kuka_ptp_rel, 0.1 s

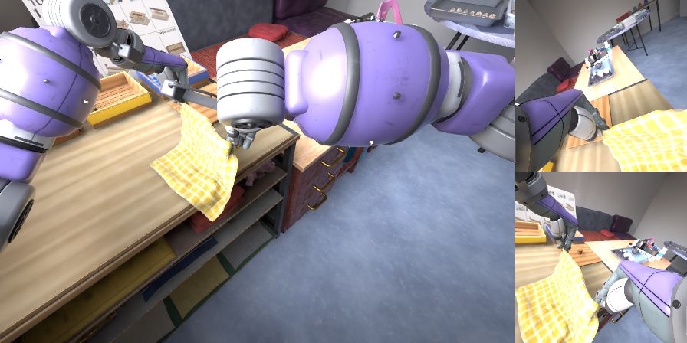R joints 121 22 -88 115 46 -89 109, 524 49 139, 9 25 -96, 98 -20 4, 0, tips 10 51 121, 21 45 124, 1 55 128, -13 47 121. L joints 92 32 -31 81 59 -81 -5, 659 177 139, 1 -8 -100, -85 52 -4, 0, tips 10 -49 122, 22 -48 125, 1 -54 127, -12 -46 122. Torso joints 299. Base. Head 0 50. Camera 196 0 435, 64 0 -77, 0 -100 0

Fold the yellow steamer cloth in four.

R: PTP_REL {A1 1.12, A2 -1.01, A3 0.46, A4 0.65, A5 0.75, A6 -1.35, A7 0.90}
L: PTP_REL {A1 0.06, A2 1.11, A3 0.78, A4 1.72, A5 0.75, A6 -1.04, A7 0.75}
SET_torso({t1 -1.0})
